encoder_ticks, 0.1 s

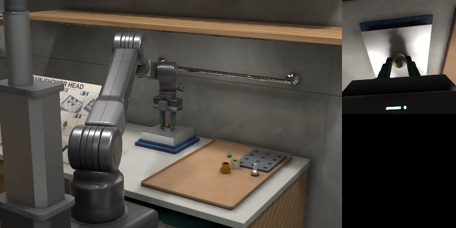R joints -24 68 36 0 76 23, 746 227 70, 0 0 -100, 0 -100 0, 36. Torso joints 476. Base. Camera -892 -849 677, 81 52 -27, 55 -84 1
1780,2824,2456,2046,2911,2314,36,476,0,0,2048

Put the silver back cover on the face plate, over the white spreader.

1781,2825,2455,2047,2912,2313,51,476,0,0,2048
